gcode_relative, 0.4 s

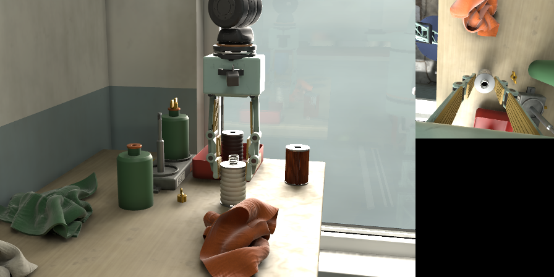R 213 579 84, -1 0 -100, 1 100 0, 57. Base. Camera -934 375 436, 95 22 -24, 22 -98 0

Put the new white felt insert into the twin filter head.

G91 G1 X8.9 Y16.3 Z39.8 A0.0 B0.0 C0.0 S52.3
